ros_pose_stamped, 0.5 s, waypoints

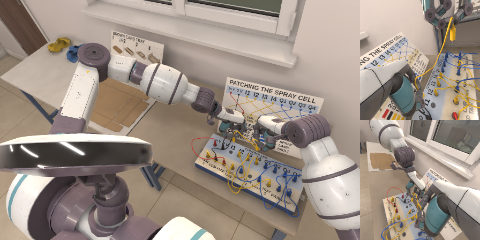R 599 -187 277, -18 18 -97, 76 65 -2, 0, tips 24 46 134, 28 65 136, 9 56 79. L 671 -59 139, -16 -14 -98, -70 71 2, 0, tips 24 -46 134, 28 -66 136, 9 -55 79. Base. Camera 85 -299 1084, 46 42 -78, 54 -83 -14
right_pose: {position: {x: 0.5990, y: -0.1870, z: 0.2768}, orientation: {x: -0.417, y: -0.900, z: -0.042, w: 0.120}}
right_gripper: {position: 0.0000}
right_thumb: {thumb_x: 0.0243, thumb_y: 0.0459, thumb_z: 0.1342}
right_index: {index_x: 0.0279, index_y: 0.0654, index_z: 0.1361}
right_middle: {middle_x: 0.0086, middle_y: 0.0555, middle_z: 0.0787}
left_pose: {position: {x: 0.6711, y: -0.0589, z: 0.1392}, orientation: {x: 0.379, y: -0.919, z: 0.033, w: 0.102}}
left_gripper: {position: 0.0000}
left_thumb: {thumb_x: 0.0242, thumb_y: -0.0456, thumb_z: 0.1340}
left_index: {index_x: 0.0276, index_y: -0.0659, index_z: 0.1362}
left_middle: {middle_x: 0.0091, middle_y: -0.0549, middle_z: 0.0793}
base: {forward: 0.0000, left: 0.0000, turn_left: 0.000}

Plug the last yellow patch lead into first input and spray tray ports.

right_pose: {position: {x: 0.5992, y: -0.1861, z: 0.1747}, orientation: {x: -0.387, y: -0.913, z: -0.038, w: 0.122}}
right_thumb: {thumb_x: 0.0244, thumb_y: 0.0511, thumb_z: 0.1317}
right_index: {index_x: 0.0290, index_y: 0.0596, index_z: 0.1326}
right_middle: {middle_x: 0.0086, middle_y: 0.0556, middle_z: 0.0787}
left_pose: {position: {x: 0.6481, y: -0.0585, z: 0.1057}, orientation: {x: 0.380, y: -0.919, z: 0.034, w: 0.101}}
left_thumb: {thumb_x: 0.0242, thumb_y: -0.0510, thumb_z: 0.1312}
left_index: {index_x: 0.0282, index_y: -0.0615, index_z: 0.1340}
left_middle: {middle_x: 0.0091, middle_y: -0.0545, middle_z: 0.0796}
base: {forward: 0.0001, left: 0.0000, turn_left: 0.000}
